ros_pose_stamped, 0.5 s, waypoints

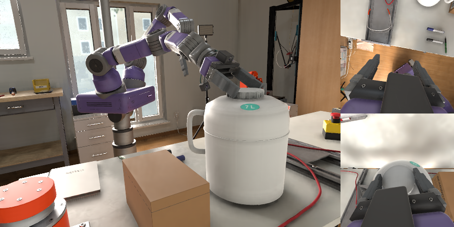R 700 -522 1061, 72 -48 -51, -55 -83 0, 86. L 476 -93 1082, 25 -24 -94, -70 -71 0, 94. Camera 711 -1111 1134, -33 92 -22, 94 33 -5
right_pose: {position: {x: 0.7002, y: -0.5221, z: 1.0610}, orientation: {x: 0.832, y: -0.250, z: 0.474, w: 0.144}}
right_gripper: {position: 0.0862}
left_pose: {position: {x: 0.4758, y: -0.0928, z: 1.0822}, orientation: {x: 0.911, y: -0.373, z: 0.162, w: 0.067}}
left_gripper: {position: 0.0940}

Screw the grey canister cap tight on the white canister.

right_pose: {position: {x: 0.6997, y: -0.5242, z: 1.0601}, orientation: {x: 0.855, y: -0.208, z: 0.462, w: 0.112}}
right_gripper: {position: 0.0750}
left_pose: {position: {x: 0.4778, y: -0.0941, z: 1.0808}, orientation: {x: 0.911, y: -0.373, z: 0.161, w: 0.067}}
